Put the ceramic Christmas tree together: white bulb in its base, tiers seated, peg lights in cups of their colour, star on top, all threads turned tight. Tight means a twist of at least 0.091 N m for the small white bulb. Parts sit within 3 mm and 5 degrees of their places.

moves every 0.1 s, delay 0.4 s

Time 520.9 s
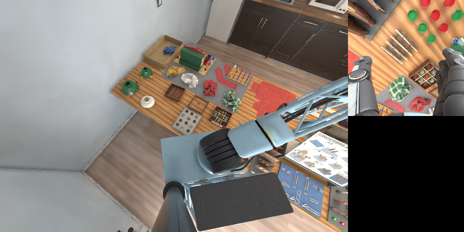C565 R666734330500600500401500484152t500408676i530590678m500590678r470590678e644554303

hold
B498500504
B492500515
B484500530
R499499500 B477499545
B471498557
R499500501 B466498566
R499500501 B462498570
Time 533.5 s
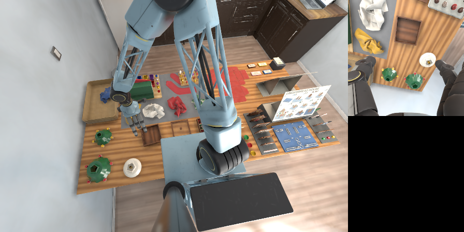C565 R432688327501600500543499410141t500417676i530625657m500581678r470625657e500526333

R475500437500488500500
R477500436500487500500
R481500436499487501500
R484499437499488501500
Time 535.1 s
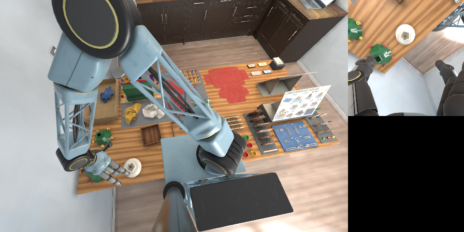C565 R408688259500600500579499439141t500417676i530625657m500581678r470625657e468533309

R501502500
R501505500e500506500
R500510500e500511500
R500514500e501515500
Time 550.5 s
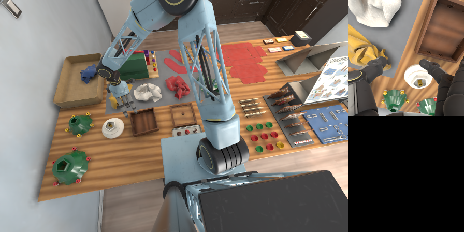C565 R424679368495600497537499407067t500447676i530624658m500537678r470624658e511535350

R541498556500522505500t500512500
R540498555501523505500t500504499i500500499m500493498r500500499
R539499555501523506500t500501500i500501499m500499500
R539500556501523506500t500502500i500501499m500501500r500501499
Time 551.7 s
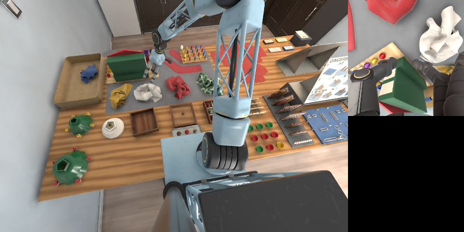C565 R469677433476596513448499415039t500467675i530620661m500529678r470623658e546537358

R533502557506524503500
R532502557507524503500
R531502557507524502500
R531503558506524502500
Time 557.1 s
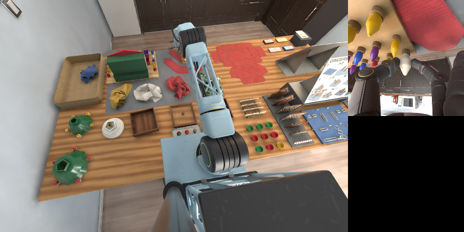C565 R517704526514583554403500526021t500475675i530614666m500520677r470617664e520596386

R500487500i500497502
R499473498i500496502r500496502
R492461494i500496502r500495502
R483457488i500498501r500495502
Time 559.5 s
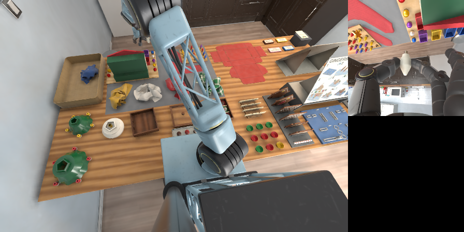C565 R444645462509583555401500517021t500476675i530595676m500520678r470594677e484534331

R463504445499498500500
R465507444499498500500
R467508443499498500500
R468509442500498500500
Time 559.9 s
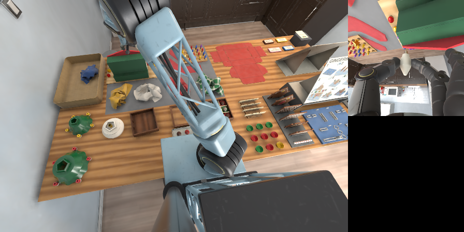C565 R430644443508583556401500514021t500476675i530595676m500520678r470594677e477529317

R470512443500498500500
R472515442500498500500
R473516441499498499500
R475517440499498499500e486502465
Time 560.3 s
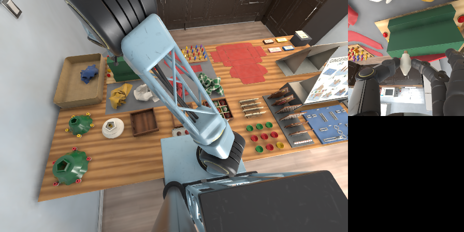C565 R416647420506583556401500511021t500476675i530595676m500520678r470594677e472527303

R477518441499498500500
R479520440500498500500
R480521441500498500500
R482523440
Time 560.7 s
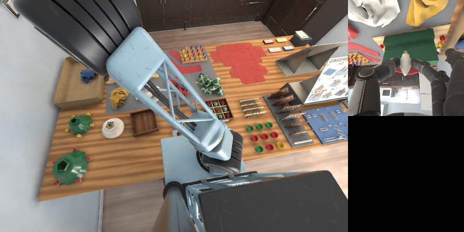C565 R405652396505583556400500508021t500476675i530595676m500520678r470594677e466527290

R484524440499498500500
R487525439499498500500
R488525440499498500500
R490527440500498499500
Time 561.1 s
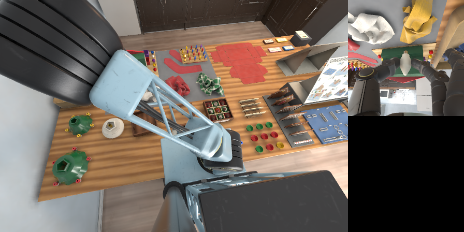C565 R396661372503583556400500505021t500476675i530595676m500520678r470594677e461528275

R492528441
R494528442500498500500
R496527450
R498524460499499500500
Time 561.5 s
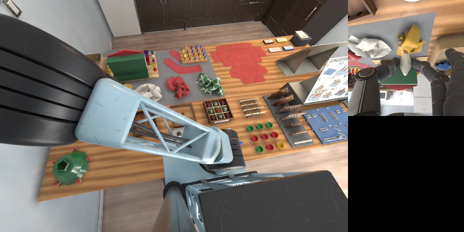C565 R390672345501583556400500503021t500476675i530595676m500520678r470594677e457532262

R500522475
R500517487
R501511496
hold
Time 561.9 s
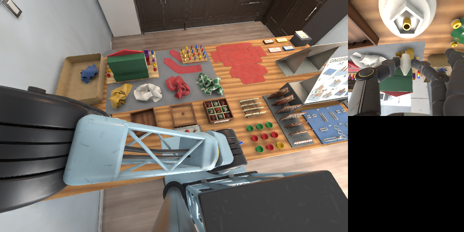C565 R388683324500583556400500501021t500476675i530595676m500520678r470594677e453537249

hold
hold
hold
R500501500
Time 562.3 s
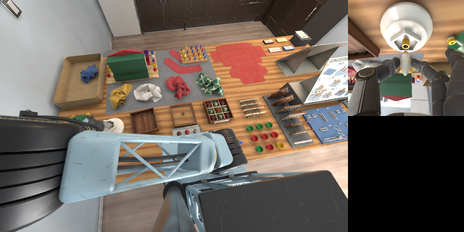C565 R388688321501583556400500501021t500476675i530595676m500520678r470594677e451540247

R500503501
R501505502
R501505502
R501505501
R500506501
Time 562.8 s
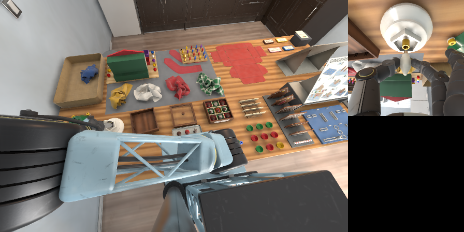C565 R388689321500583556400500501021t500476675i530595676m500520678r470594677e451541247

R500506500
R500506500
R500505500
R500504500
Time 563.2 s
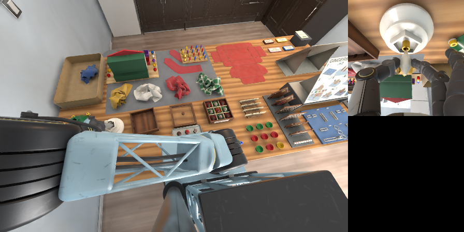C565 R389691322501583556400500501021t500476675i530595676m500520678r470594677e449542247

R500499500
hold
R500500501
hold
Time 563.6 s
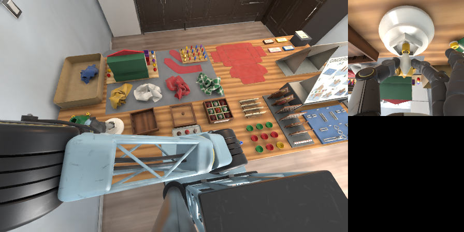C565 R388693322501583556400500501021t500476675i530595676m500520677r470594677e448543247

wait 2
R500500501501504500500
R499500501500509500500
R498500501500515500500
R498500501500520500500
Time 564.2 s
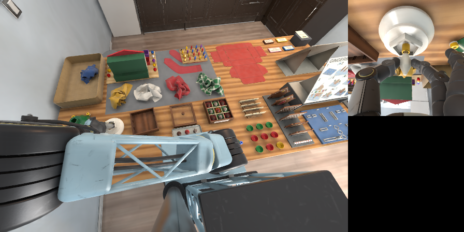C565 R389693321501583556400500501021t500476676i530595676m500520677r470594677e448543247

R498500501500523500500
R498500501500523500500
R498500502500523500500
R498500502500523500500
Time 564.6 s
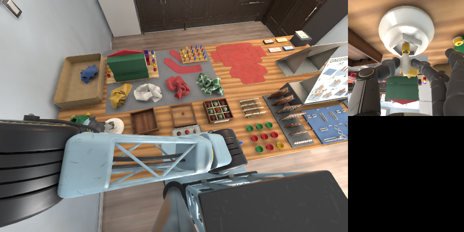C565 R388692321511583555402500519021t500476676i530595676m500520677r470594677e446546248

R498501502499523500500
R499500502499523500500
R499500502500524500500
R499500502500524500500
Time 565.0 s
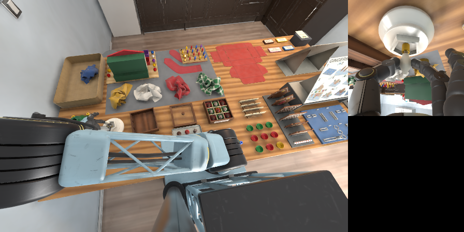C565 R388692322530583548415500553021t500475676i530595676m500520677r470594677e441552252

R499500502500523500500
R499500502499521500500
R499501501499514500500
hold
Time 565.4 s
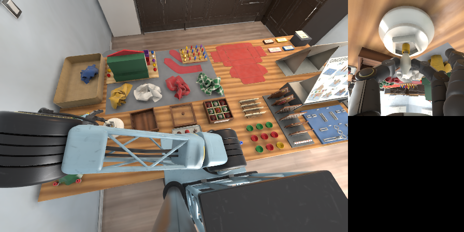C565 R388692322542583537434500575021t500476676i530595676m500520677r470594677e437559258

R500500500
hold
hold
Rt500505498m500494498
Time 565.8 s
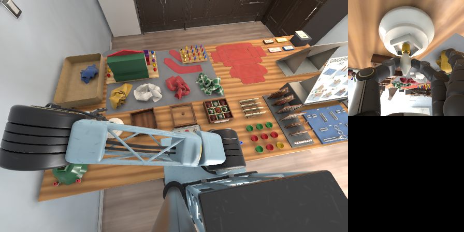C565 R387693322549583527451500587021t500476676i530595676m500520677r470594677e434563263

Rt500501500m500499500
Rt500499500m500501500
Rt500499500
Rt500499500m500501500
Rt500499500i500502499m500501500r500502499
Rt500495500i500504498m500506500r500504498
Rt500491500i500516492m500509500r500516491
Rt500493500i500520489r500519489
Rt500497500i500516490r500519488
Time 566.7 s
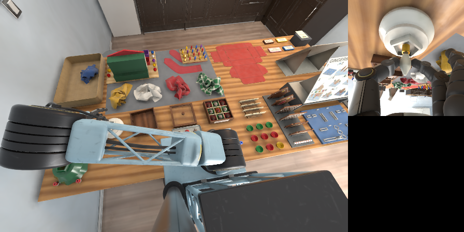C565 R387693322548583527450500587026t500473676i530596675m500522678r470595676e434563263

Ri500514489r500515489
Ri500510492r500511491
R501499500498490502500r500508494
R504499499495473507500i500504497
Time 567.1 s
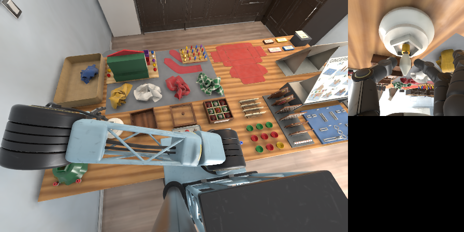C565 R387693322548583527450500587041t500467676i530614665m500531678r470614665e434563263

R506498499491459511500i500502499r500502498
R507497499488452511500
R505498501486453509500
R503498501487459506500
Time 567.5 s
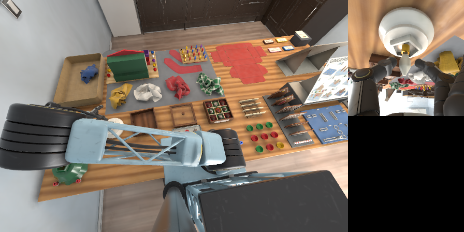C565 R388693323541586532437501578041t500467676i530624658m500531678r470624657e438557262

R503498501488466504500i500502498
R502499501489470502500i500502498
R501499502490471501500
R501499503490472500500
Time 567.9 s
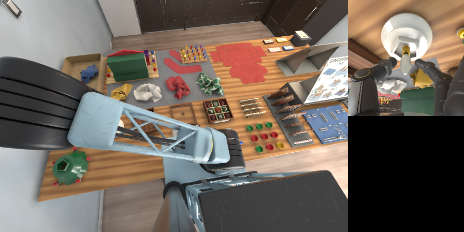C565 R389693322509595531403501525041t500467676i530623659m500531678r470624657e451539271

R501499503490473498500i500503497
R501500503490473497500
R500501502490470496500
R500501502490468495500
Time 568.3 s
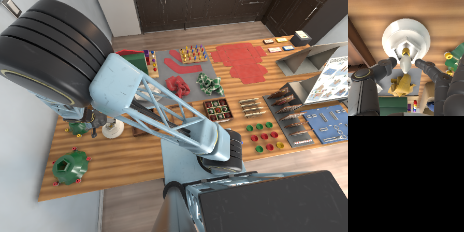C565 R389692322497598517402501478041t500467676i530622659m500531678r470624657e459533288

R500501502492465495500e509512542
R500500501495458497500
R501500499498452499500
R501500500499450500500
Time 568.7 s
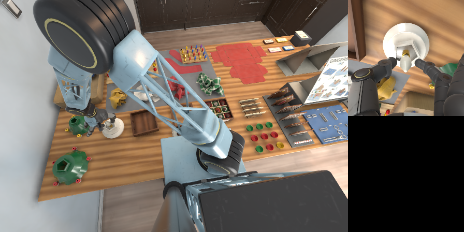C565 R389692322498600505418501443041t500467676i530622659m500531678r470624657e464535307

R501501500500450500500
R500501501500450500500
R500500500500449500500
R501499501500449500500
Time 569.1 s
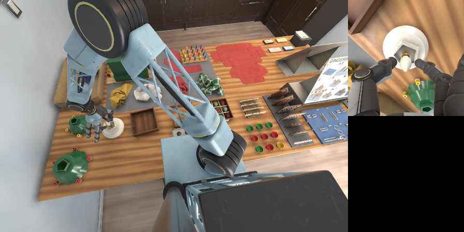C565 R389692322500600500468500405041t500467676i530622659m500531678r470624657e468538320

R501500500500450500500e508510521
R501500500500450500500
R500500499500450500500
R500500500500449500500
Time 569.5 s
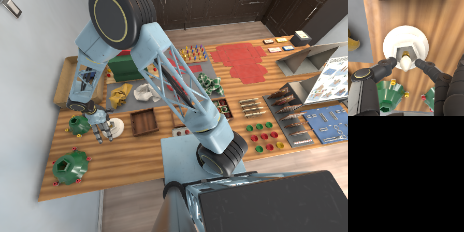C565 R389692322500600500538500408041t500467676i530622659m500531678r470624657e472543330

R500500500500457500500
R501500500500475500500
hold
hold
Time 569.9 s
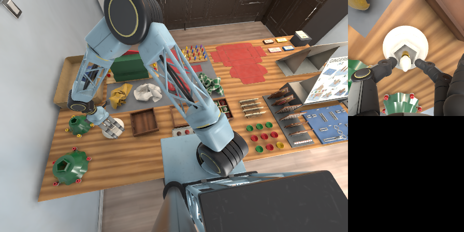C565 R389692322500600500589500455041t500467676i530622659m500531678r470624657e475547339

hold
R500500500500502500500t500502500i500502498m500499500
R499499500500504500500t500505500m500496500
R499499500500504500500t500508500m500492500
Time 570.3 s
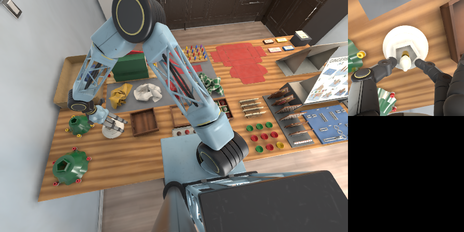C565 R389692322500600500597500476041t500467676i530622659m500531678r470624657e476549342

R500499500500503500500t500505500m500490500
R501500500500503500500t500505500m500495500
R501500500500506500500t500505500m500495500
R500500499500521500500t500503499m500497499r500499501
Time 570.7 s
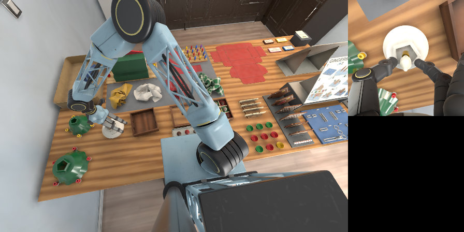C565 R389692322500600500596500472034t500471676i530621660m500528678r470624657e476549341

R500500499500539500500t500506498i500500499m500492497r500497503
R500500500500549500500t500509497i500496503m500487495r500494505
R500500500500552500500i500493506m500487495r500492506
R500499500500553500500t500510497i500494505m500487496r500492506
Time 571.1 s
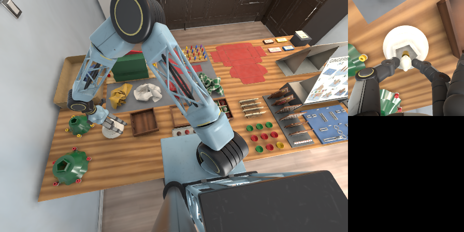C565 R389692322500600500592500460024t500475676i530621660m500522678r470624657e475548340

R500499500500553500500i500495503r500492506
R500499500500552500500i500495503r500492505
R501499500500553500500r500492505
R501500500500554500500i500501499r500492505
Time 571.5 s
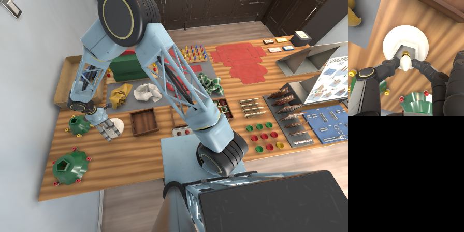C565 R389693322500600500543500410021t500476676i530614666m500520677r470617663e472543330

R500500500500555500500r500493504
R500500500500555500500i500505497r500493504
R500500500500555500500r500493504
R500499500500555500500e489495471
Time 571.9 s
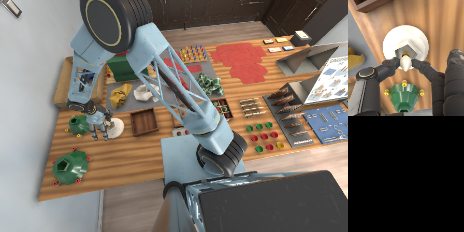C565 R389693322500600500469500405021t500476676i530603673m500520678r470608669e468539320

R500499500499556500500r500495503
R500500500499556500500r500495503
R500500500500557500500
R500500500500557499500
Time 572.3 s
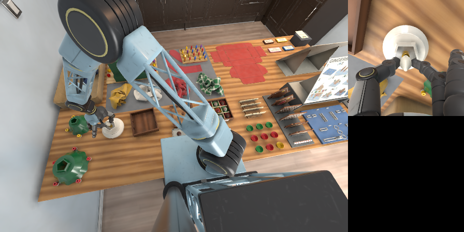C565 R389693323500600500411500454021t500476676i530607671m500520678r470600673e464536310

R500500500500558500500
R500500500500558500500
R500500500500557500500
R500500500500556500500e489503470
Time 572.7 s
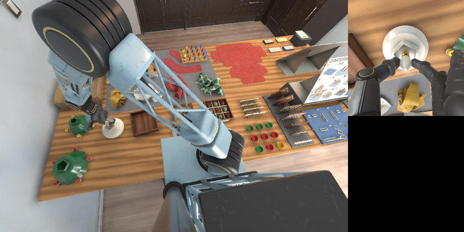C565 R389693323500600500405500532021t500476676i530608670m500520678r470595676e460535299

R500500500500555500500
R500500500500555500500
R500500501500555500500
R500500501500555500500
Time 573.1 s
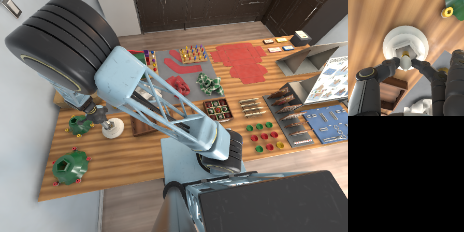C565 R389693323500600500467500594021t500476676i530608670m500520678r470595676e456536288

R500500500500555500500
R500500501500555500500
R500500501500553500500
R500500501500552500500
